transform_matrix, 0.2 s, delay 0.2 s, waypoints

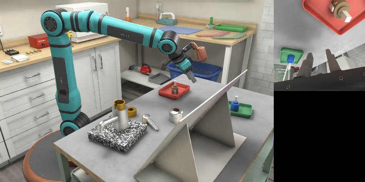R 680 191 107, 43 35 -83, -63 78 0, 34. Camera 933 -884 551, -42 80 -43, 89 45 -3
matrix: -0.646 -0.631 0.430 0.680 -0.529 0.775 0.345 0.191 -0.551 -0.004 -0.834 0.107; gripper: 0.034

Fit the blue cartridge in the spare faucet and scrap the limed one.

matrix: -0.566 -0.785 0.251 0.742 -0.721 0.619 0.311 0.177 -0.400 -0.005 -0.917 0.107
